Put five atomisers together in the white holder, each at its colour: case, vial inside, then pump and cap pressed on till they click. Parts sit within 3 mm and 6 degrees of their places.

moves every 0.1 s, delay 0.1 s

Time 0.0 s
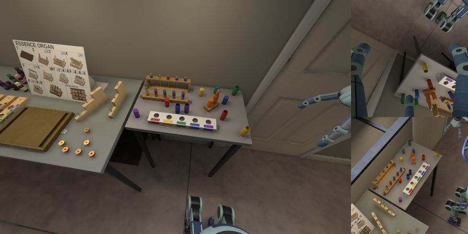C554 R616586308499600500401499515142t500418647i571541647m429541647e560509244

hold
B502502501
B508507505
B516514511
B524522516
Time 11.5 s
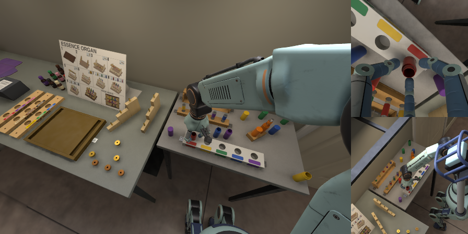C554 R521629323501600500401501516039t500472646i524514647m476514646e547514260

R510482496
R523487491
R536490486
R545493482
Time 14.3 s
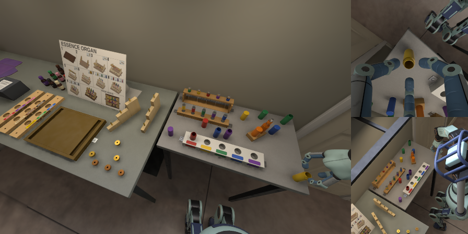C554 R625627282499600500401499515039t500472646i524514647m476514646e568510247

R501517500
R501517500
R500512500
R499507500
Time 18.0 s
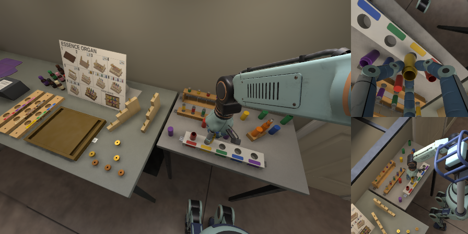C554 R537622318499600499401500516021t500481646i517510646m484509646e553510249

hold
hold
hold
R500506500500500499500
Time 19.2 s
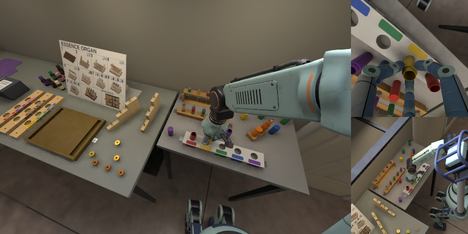C554 R537632318501600499401501516021t500482646i517510646m484509646e552512255

R500505500
R500503500
hold
hold
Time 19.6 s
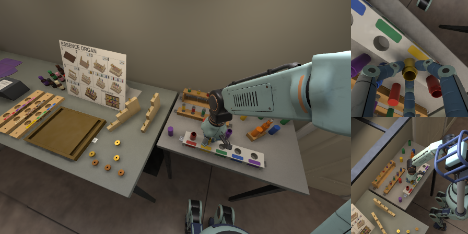C554 R537634318501600500401501516021t500482646i517510646m484509646e552512256

R500501500499500500500t500505498i494496497m507496497
Rt500499500i499500500m501500500
Rt500498500i502501500m498501500
Rt500496500i503502500m496502500
Rt500493500i506503500m494503500
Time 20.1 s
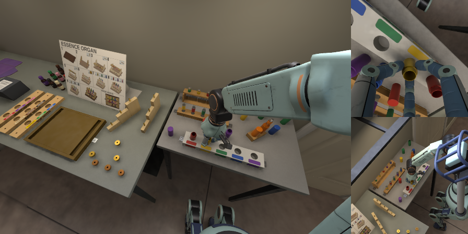C554 R537634318501600499401501516025t500480646i518511646m482510646e552512257

R500500500t500493500i506503500m494504500
Rm496503500
hold
R500494500m499500501
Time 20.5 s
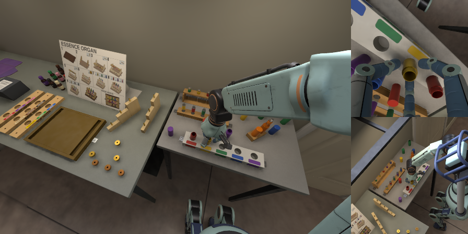C554 R537634318501600499401501516038t500473646i524514646m477514646e552512257

R500484500t500500501
R502477501
R505475501
R515476505500499500500
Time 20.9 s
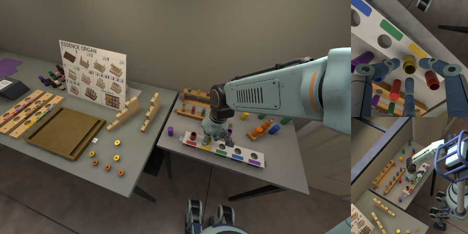C554 R537626318501600499401501515040t500472647i524514646m476514647e553510251

R529478509
R541480512500499500500
R547483514500499500500
R549485515500499500500
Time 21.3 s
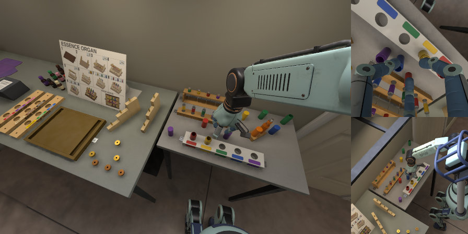C554 R551617322500600499401500514039t500472647i524514646m476514647e555510249

R550487515500498499500
R551489515
R551490515500499499500
R551492515500499500500
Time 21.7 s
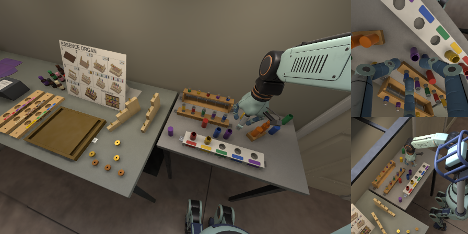C554 R573611329500600499401500512039t500472647i524514646m476514647e559511254

R551493515
R552495515501499499500
R552496515501498499500
R552498516500498499500
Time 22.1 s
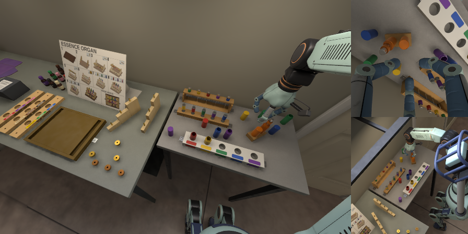C554 R595608336499600500400499510039t500472647i524514646m476514647e566516262

R553500516
R552503515500499500500
R552505515
R552509516501498499500
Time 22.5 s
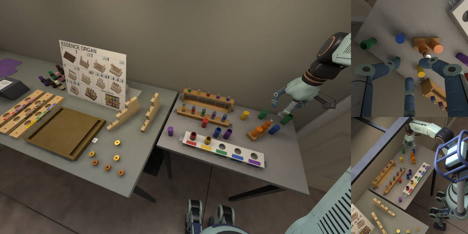C554 R618609343498600500400498508039t500472647i524514646m476514647e578525273

R550514515
R544522513500499499500
R537530511500499500500
R526532508
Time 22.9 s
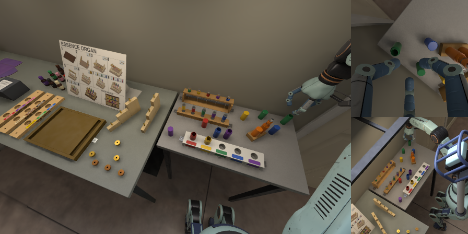C554 R638616349498600499400499505039t500472647i524514646m476514647e590538282

R513527505
R504517501
R500508500
hold
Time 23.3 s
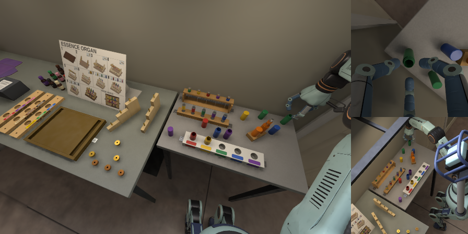C554 R643626351498600500400498505039t500472647i524514646m476514647e593542284

hold
hold
R500507500
R501515501
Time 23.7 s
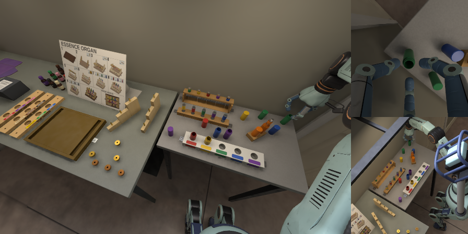C554 R643627351499600500400499505039t500472647i524514646m476514647e593543284

R501518501
R500516500
R499512500
R500507500
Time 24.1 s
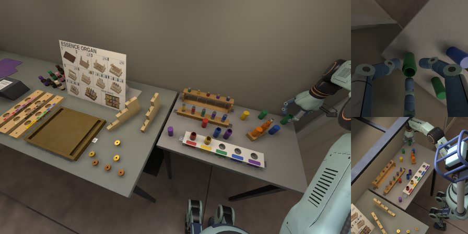C554 R643634351499600500400499505039t500472647i524514646m476514647e594545286

R500503500
hold
hold
Rt500506500i496498501m505497500
Ri491495501
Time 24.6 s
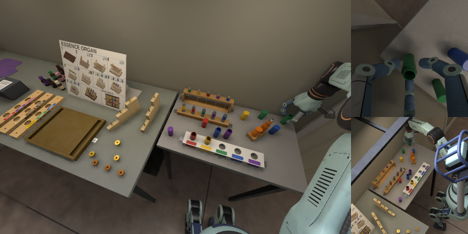C554 R643635351499600500400499505038t500473647i524514646m477513647e594545286

Rt500506500m505497500
Rt500505500i495497500m505497500
Rt500504499i497498498m504498498
Rt500508497i492495496m509495496
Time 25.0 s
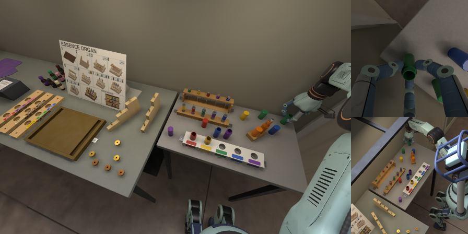C554 R643635351499600500400499505024t500480647i517510647m482510647e594545286

Rt500511495i487493493m513492493
Ri487493493
R500498500
R500490500t500510495i488493493m513492493
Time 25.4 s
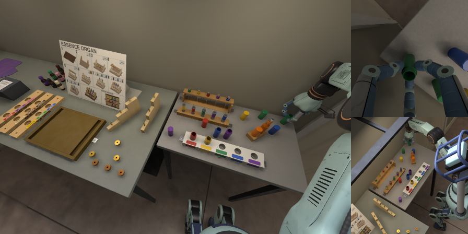C554 R643634351499600500400499505022t500481646i516509646m483510646e594545286

R499479500t500511495
R494466498i488492493m514492493
R488458495
R479457491i487492493
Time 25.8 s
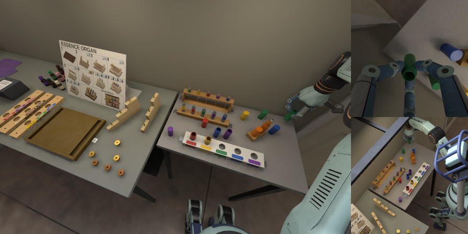C554 R641621350499600500400499505021t500481646i516509646m483510646e591539283

R472459488
R465465486
R461470484
R459475483
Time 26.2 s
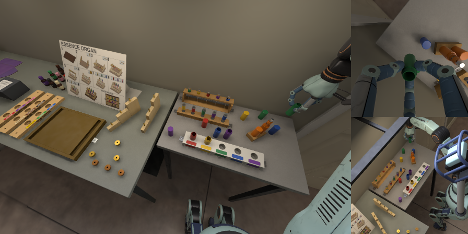C554 R627606344499600501400499505021t500481646i516509646m483510646e580526273

R457478482
R455482481
R454486481
R452490481
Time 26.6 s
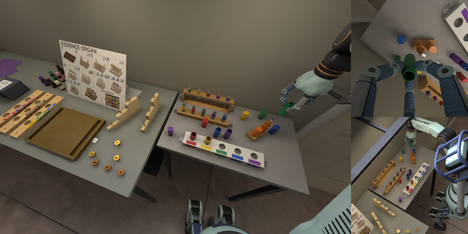C554 R607598336499600500400499505021t500481646i516509646m483510646e568516261

R452493481
R451496480
R453500481
R453504481t500512495m515492493
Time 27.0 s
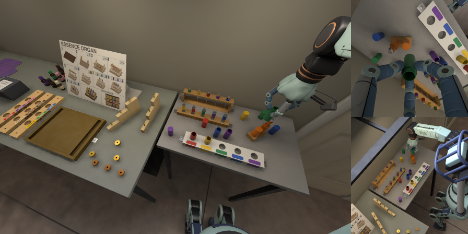C554 R587596327499600500400499505021t500481646i516509646m483510646e559510249

R453508481
R453513480
R456517482
R459524484
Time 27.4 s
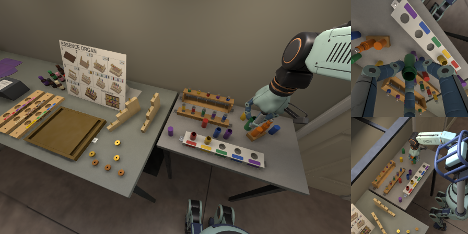C554 R567601319500600500400500505021t500481646i516509646m483510646e555507239

R463530485
R472535489
R480538492
R489533496
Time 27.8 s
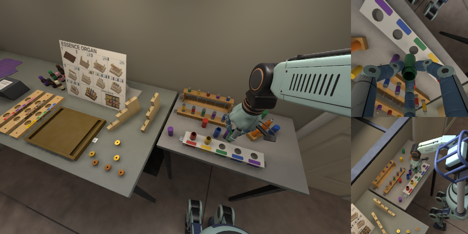C554 R554616313500600500400500505021t500482646i516509646m483510646e555507240

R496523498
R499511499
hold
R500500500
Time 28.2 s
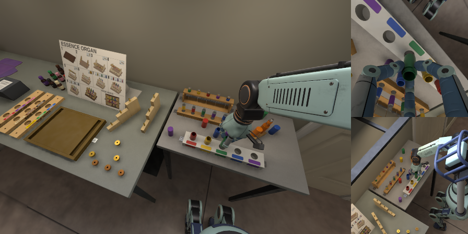C554 R553622313499600500400499505021t500482646i516509646m483510646e555508243

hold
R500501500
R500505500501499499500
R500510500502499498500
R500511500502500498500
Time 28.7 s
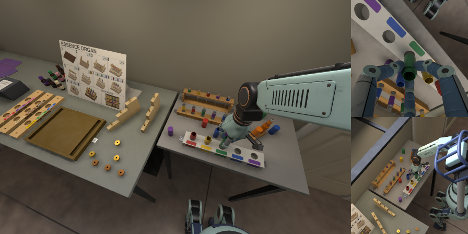C554 R553625313500600501400500505021t500482646i516509646m483510646e555508244

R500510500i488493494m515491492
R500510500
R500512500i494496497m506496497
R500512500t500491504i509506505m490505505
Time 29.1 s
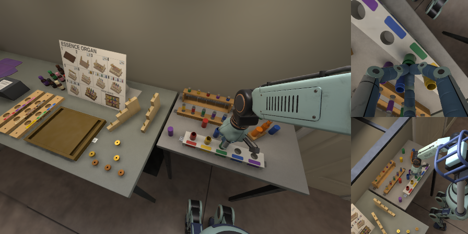C554 R553629313501600502400501505000t500493641i506503641m494504641e555509247

R500513499t500488506
R501515499t500485507i510506506m490506506
R501517499t500483508i512507507m488507507
Rt500481509i514508508m486508508
Rt500479509i515509509m484509509
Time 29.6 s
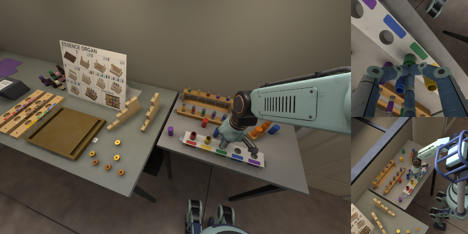C554 R553629314501600503400501505000t500492641i506503640m494503640e555509248

Rt500477510i517511510m482510510
Rt500475511i520512511m479512511
R501516499t500473511i522514511m477513511
R501512499t500471511i524515512m475515511
R501506498t500469511i526517512m473516511
R502500498t500468510i527518511m472517511
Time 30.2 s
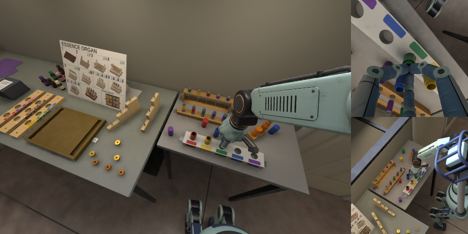C554 R553628313501600503400501505008t500488644i510504644m488506645e555509246

R502500499t500469509i526519509m478514508
R500501499t500503499i524517507m506497498
Rt500518496m516491495
Rt500520495i522514505m516491494
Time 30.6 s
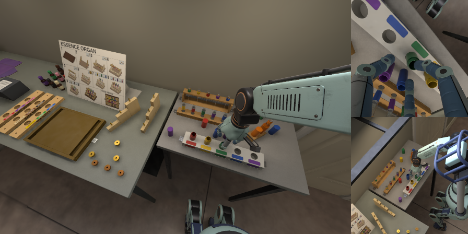C554 R553627313501600502400501505035t500470651i515510648m475514650e555509245

R500500500t500512496
hold
hold
Ri518511503
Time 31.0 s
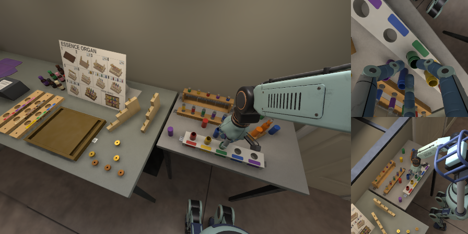C554 R553626314501600502400501505024t500481647i519512649m484509647e555509245

Ri517510503
R499499499i497497498
R500494500i484490496
R500491500t500491500i491494495m492504500
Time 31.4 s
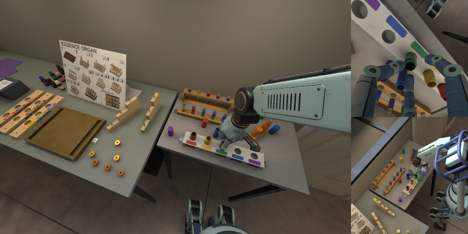C554 R553626313501600502400501505030t500481647i528517650m484509647e555508245

R500490500
R500491500i502500498m493504500
hold
hold
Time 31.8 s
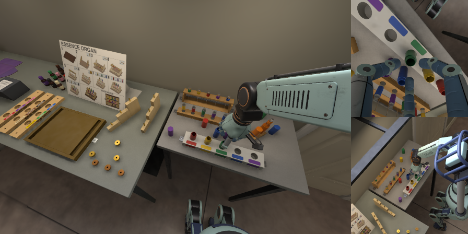C554 R553622313501600502400501505039t500473647i524514647m476513647e555508242

hold
R499498505500507500500
R499497509500514501500
R498498512500516501500
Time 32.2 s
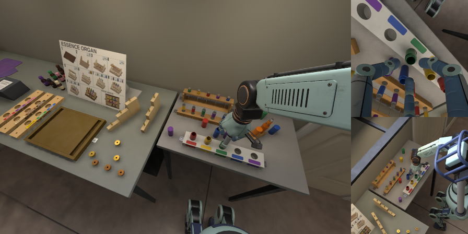C554 R553622315501600502401501515039t500473647i524514647m476514647e555508244

R498500513500517501500
R498501513500517501500
R498502512499517501500
R498502512499516501500
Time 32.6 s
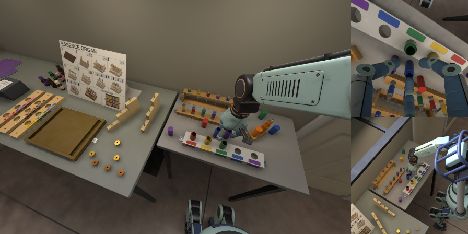C554 R552622321500600501408500540039t500473647i524514647m476514647e555510249

R499502512500516501500
R499503512500517501500
R498503512499517501500
R498504512500516500500
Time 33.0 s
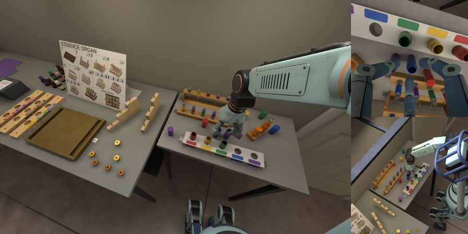C554 R551623326499600499421499561039t500473647i524514647m476514647e555511254

R498505512500516500500
R498506511500514500500
R499506509500511500500
R499504505500506500500
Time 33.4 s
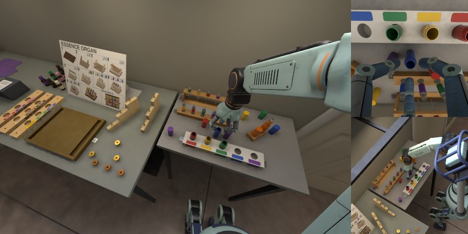C554 R550625330499600499435500576039t500473647i524514647m476514647e555514259

hold
R500500500
hold
R500502500
R500508500
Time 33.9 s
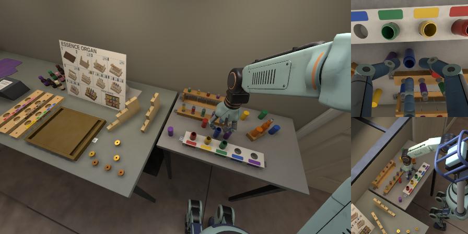C554 R550626331499600499437500577039t500473647i524514647m476514647e555514260

R500515499
R500518499
R500517499
R500512500
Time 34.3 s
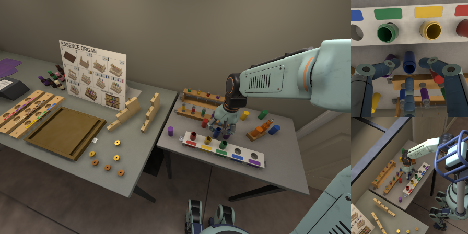C554 R550632331499600499436500577039t500473647i524514647m476514647e555516264

R500506500
R500503500
hold
hold
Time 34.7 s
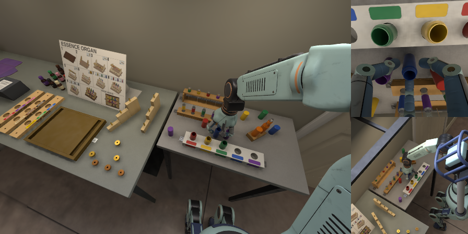C554 R550635331499600499436500577039t500473647i524514647m476514647e555516265

Rt500506500i495498500m504498500
hold
Rt500506500i495498500m504498500
Rt500505500i495497500m504497500
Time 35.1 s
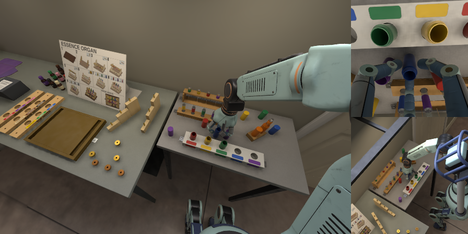C554 R550635331499600499436500577030t500478647i520512647m479512647e555516265

Ri495497500m504497500
Rt500501500i499499500m502499500
Rt500505498i494496497m506497497
Rt500510495i489493494m511494494
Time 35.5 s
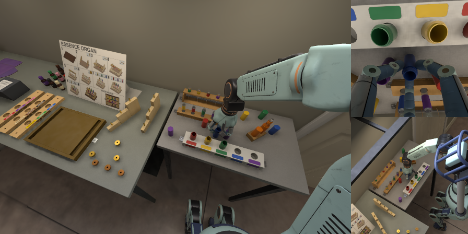C554 R550635331499600499436500577025t500480647i518510647m482510647e555516265

R500498500t500513494i485491492m515492492
R500490500
R500479499t500511495m513493493
R502467497
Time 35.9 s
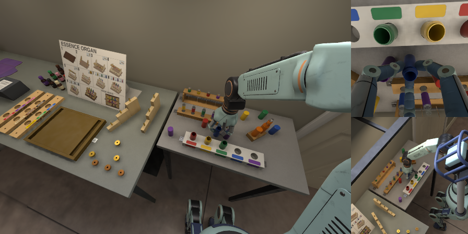C554 R550630330499600499436500577022t500482646i516510646m483510646e555515262

R506460494
R512461486
R517470478
R523485470
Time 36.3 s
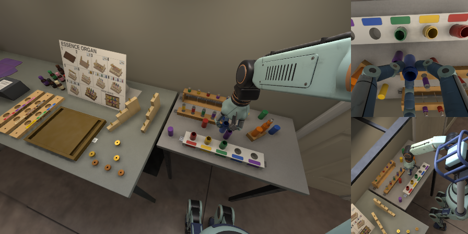C554 R555615325499600500436499577022t500482646i517510646m483510646e556510249

R528499466
R528512467
R524519470
R517520479
